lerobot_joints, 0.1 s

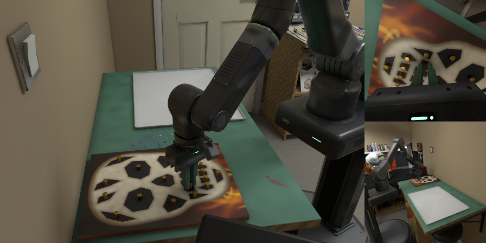R joints -10 55 80 0 45 91, 609 32 38, 0 0 -100, 99 16 0, 11. Torso joints 465. Base. Camera 911 547 571, -41 -75 -51, -88 48 0
{"j1.pos": -10.0, "j2.pos": 55.2, "j3.pos": 79.6, "j4.pos": 0.4, "j5.pos": 45.1, "j6.pos": 90.7, "grip.pos": 10, "t1.pos": 465.1, "forward.pos": 0.0, "left.pos": 0.0, "turn_left.pos": 0.0}

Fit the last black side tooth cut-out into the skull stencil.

{"j1.pos": -10.0, "j2.pos": 55.8, "j3.pos": 79.7, "j4.pos": 0.1, "j5.pos": 44.1, "j6.pos": 91.2, "grip.pos": 0, "t1.pos": 465.2, "forward.pos": 0.0, "left.pos": 0.2, "turn_left.pos": 0.0}
